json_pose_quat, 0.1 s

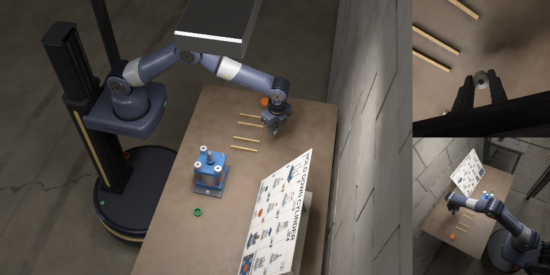R 675 -6 93, 0 0 -100, 65 76 0, 24. Base. Camera 756 -1036 1345, -21 58 -78, 96 27 -5
{"arm": {"position": [0.675, -0.006, 0.093], "rotation": [0.001, 0.348, 0.938, 0.001], "gripper": 0.024}, "base": [0.000, 0.000, 0.000]}

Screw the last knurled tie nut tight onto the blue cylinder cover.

{"arm": {"position": [0.652, -0.032, 0.123], "rotation": [-0.002, 0.269, 0.963, -0.001], "gripper": 0.012}}
